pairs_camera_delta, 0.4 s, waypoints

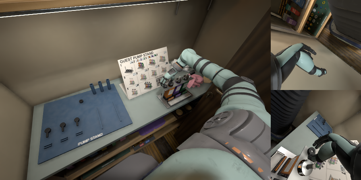R 201 -35 708, -3 67 74, -94 24 -25, 31, tips 13 17 105, 20 61 105, 5 61 105. L -302 758 481, 4 96 27, 42 23 -88, 39, tips 13 -4 104, 12 -75 105, 6 -36 62. Base. Head -31 46. Camera 1482, 1 -67 -74

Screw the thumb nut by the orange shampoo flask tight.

R: position x=-1 y=+3 z=+4 rotation rx=+1.2 ry=-31.7 rz=-35.9 grip=-1 thumb thumb_x=+0 thumb_y=+1 thumb_z=+0 index index_x=+0 index_y=+0 index_z=+0 | L: position x=-1 y=+0 z=+0 rotation rx=+0.0 ry=+0.1 rz=+0.0 grip=+1 index index_x=+0 index_y=+0 index_z=+0 middle middle_x=+0 middle_y=+0 middle_z=+0 | base forward=+0 left=+0 turn_left=+0.0
